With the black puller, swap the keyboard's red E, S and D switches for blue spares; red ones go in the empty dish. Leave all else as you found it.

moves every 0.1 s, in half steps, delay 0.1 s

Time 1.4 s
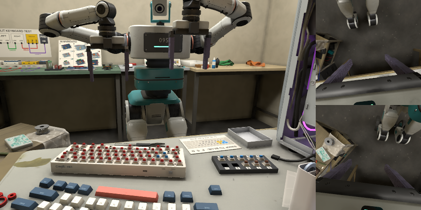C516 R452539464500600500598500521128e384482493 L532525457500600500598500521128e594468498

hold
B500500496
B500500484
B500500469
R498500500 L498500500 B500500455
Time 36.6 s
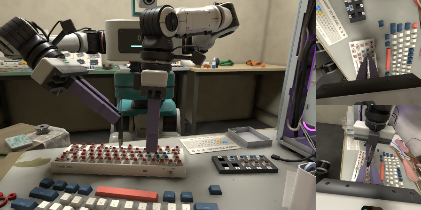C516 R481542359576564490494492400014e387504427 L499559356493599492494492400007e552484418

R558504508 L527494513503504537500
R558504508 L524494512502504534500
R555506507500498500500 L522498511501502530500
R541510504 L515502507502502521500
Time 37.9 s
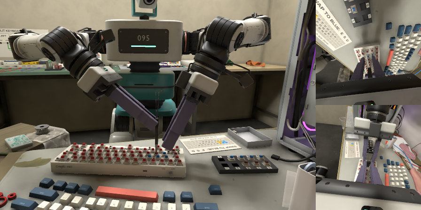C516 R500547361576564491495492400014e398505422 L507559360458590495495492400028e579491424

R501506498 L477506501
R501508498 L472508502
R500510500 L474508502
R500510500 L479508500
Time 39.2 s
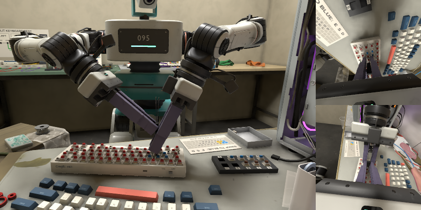C516 R500549361576564491495492400014e398507422 L499562360457590495495492400016e575492422

hold
R500502500500500500510
R500502500500500500508
hold
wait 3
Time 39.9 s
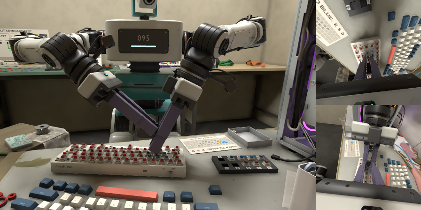C516 R500550361576564491495492400022e398507422 L499562360457590495495492400016e574492422

R496500499500500500540
R489502501500500500540
R481508500499500502540
R475518500499500504540
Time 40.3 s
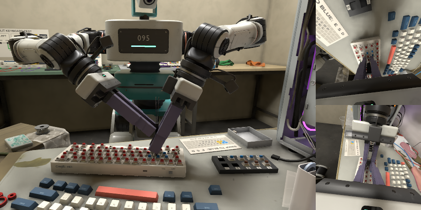C516 R498550361576564491495492400022e397507423 L499561360457590495495492400016e574492422

R477530499500502506540
R486540498501502511540e503498499
R493544496501502511530e510496495
R497540495501502509500
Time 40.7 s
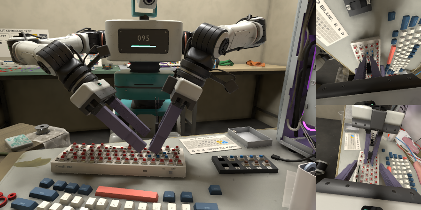C516 R495557360572569490495491401093e396507423 L499561360457590495495492400016e574492422

R498534499
R499528502
R497522501
R499522502
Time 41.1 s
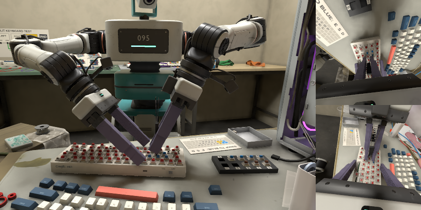C516 R494563360570570490494492400093e397509423 L499561360457590495495492400016e574492422

R499524502 L500496500
L499492497
L497488497500500494500
L494488498499500483500
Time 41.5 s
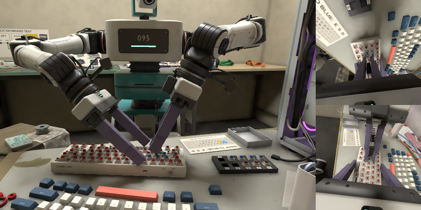C516 R494563360571569490494492401093e397509423 L499561360458591495494492400016e574492422

L492488498498498474500
L490488497498498474500e446462491
L490488497497498476500
L494502498499498477500
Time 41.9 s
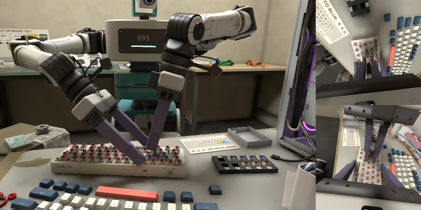C516 R494563360571569490494492401094e397510423 L498559360476597493494492401016e564486420

L498508499500498481500
L498504499498498485500
L499502497499498489500
hold
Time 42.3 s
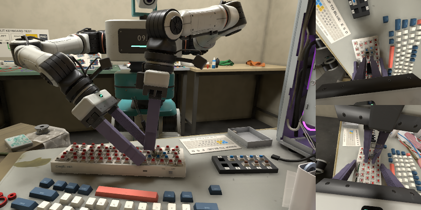C516 R494563360571569490494492401093e397510423 L497560360490599492494492401016e556483419

hold
hold
hold
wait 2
L501504498
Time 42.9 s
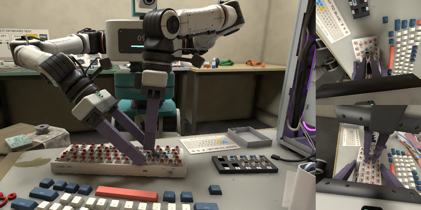C516 R494563360571569490494492401093e397510423 L497560360491599492495492400016e554483419

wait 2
R497518501 L501498498
R497510501 L504490501
R503494503 L514478509
R510476507499498502500 L529474520500498500500
R535462523498496493500 L552482533499496497500
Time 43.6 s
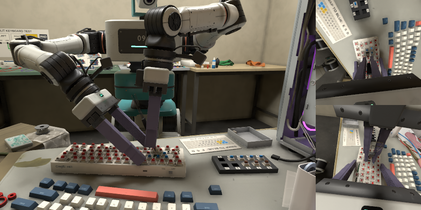C516 R494563360570571490494492400094e397509423 L498558360491599492495492400016e556481419

R556466536498494487460 L574492544499494497500
R572478546499492483460 L586500552501492498500
R584482554500490479460 L590500555501492496500
R587484557499490477460 L590502555501492496500
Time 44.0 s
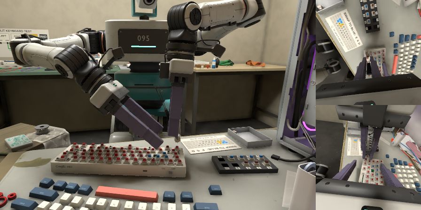C516 R506556368576564493498491400083e398509422 L513555369492599490499490401016e574475425

R586484559498490479464 L590502553501492496500
R587484557498490479500 L590502553501492496500
R587484557501490477500 L590500553501492496500
R585486558500490479500e539532497 L590502553502492494500e566498563
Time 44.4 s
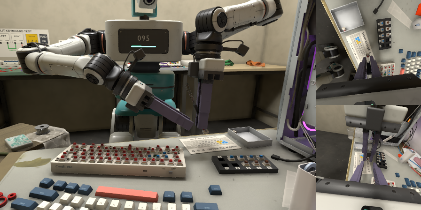C516 R525552380586551499504490401025e404516422 L533555382495599489505489401016e593473437

R585484558498490479500e542532499 L590502553502494494500
R585484558498490479500e548536500 L590500553499494496500
R582486553500490479500 L586502552499492496500
R566494544499492483500 L572508544501492496500
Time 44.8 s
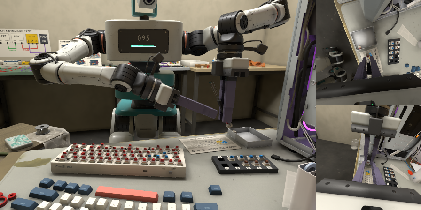C516 R545549393593536506510489401025e414523421 L553555393499599488510488401016e608475452

R546502533500496487500 L555514532
R526508519500498492500 L532514518501498496500e520530523
R510510507 L513510506
L504508501
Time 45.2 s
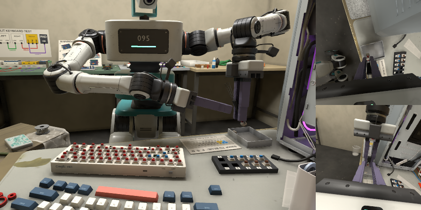C516 R556549401596526510514488402025e421531423 L566558401501599488514488402016e616482463

R500502500
hold
hold
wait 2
L500498500
